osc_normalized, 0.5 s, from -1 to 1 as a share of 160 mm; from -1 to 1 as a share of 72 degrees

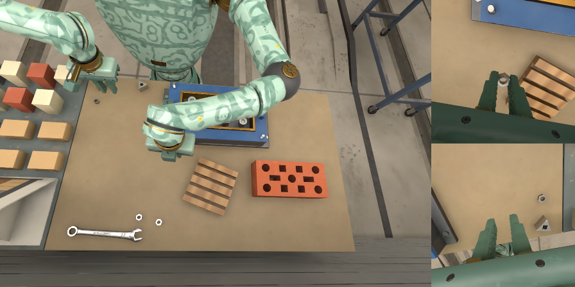R 354 -100 119, 0 0 -100, 13 -99 0, 21. L 523 143 118, 1 0 -100, -4 100 0, 16. Base. Camera 672 226 691, -33 5 -94, -14 98 10

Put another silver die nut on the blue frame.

[0.000, 0.000, 0.000, 0.000, 0.000, 0.000, 0.62, 0.000, 0.000, 0.000, 0.002, -0.001, 0.000, 1.00, 0.008, 0.050, 0.084]
